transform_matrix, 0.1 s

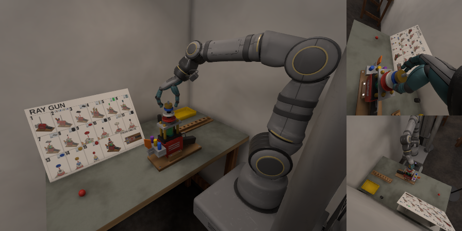R 412 106 262, 0 0 -100, 68 73 0, 45, tips 13 11 104, 20 68 105, 5 68 105. Base. Camera -79 437 507, 73 -52 -45, -59 -80 -3
matrix: -0.730 0.684 0.005 0.412 0.684 0.730 -0.001 0.106 -0.004 0.003 -1.000 0.262; gripper: 0.045; thumb: 0.013 0.011 0.104; index: 0.020 0.068 0.105; middle: 0.005 0.068 0.105
base: 0.000 0.000 0.000

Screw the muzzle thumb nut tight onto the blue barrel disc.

matrix: -0.872 0.490 0.006 0.412 0.490 0.872 0.000 0.106 -0.006 0.003 -1.000 0.262
